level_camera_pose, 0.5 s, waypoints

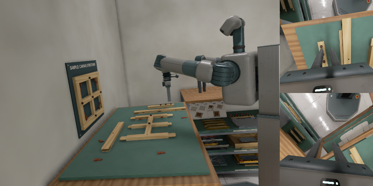R 485 341 1680, 0 100 0, -76 0 -65, 52. L 209 390 1717, 0 100 0, -11 0 -99, 26. Base. Camera 1314, -2 17 98, 99 12 0
R621585670500600500424500435052 L552598679500600500489500401026 B500500500

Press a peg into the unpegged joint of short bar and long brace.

L555602685500600500489500401026
